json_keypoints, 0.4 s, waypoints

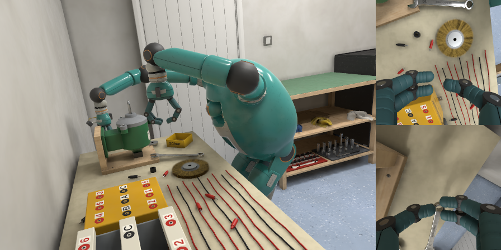R 657 -170 854, -2 -2 -100, 47 -88 1, 6, tips 0 -13 129, 12 10 131, -12 10 131. L 456 280 1018, 0 0 -100, -92 38 0, 14, tips 0 16 130, 12 -15 131, -12 -15 131. Base. Camera 638 1173 1282, -27 -92 -29, -94 32 -12
{"right": {"points": [658.4, -167.4, 974.3, 650.4, -158.7, 854.2, 662.6, -181.4, 854.5], "thumb": [0.0, -12.9, 129.5], "index": [11.5, 10.0, 130.7], "middle": [-11.5, 10.0, 131.2]}, "left": {"points": [455.9, 279.7, 1138.3, 440.7, 286.2, 1018.3, 471.8, 273.3, 1018.4], "thumb": [0.0, 16.0, 129.8], "index": [11.5, -14.5, 130.8], "middle": [-11.5, -15.0, 130.9]}, "base": [0.0, 0.0, 0.000]}

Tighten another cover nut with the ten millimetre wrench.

{"right": {"points": [657.8, -172.1, 986.3, 647.7, -171.3, 866.3, 663.5, -183.4, 866.6], "thumb": [0.0, -6.3, 126.1], "index": [11.5, 4.9, 128.2], "middle": [-11.5, 2.9, 127.0]}, "left": {"points": [455.9, 279.7, 1138.4, 440.7, 286.2, 1018.4, 471.8, 273.3, 1018.5], "thumb": [0.0, 15.5, 129.4], "index": [11.5, -14.9, 130.9], "middle": [-11.5, -14.7, 130.7]}, "base": [-0.1, -0.1, 0.000]}
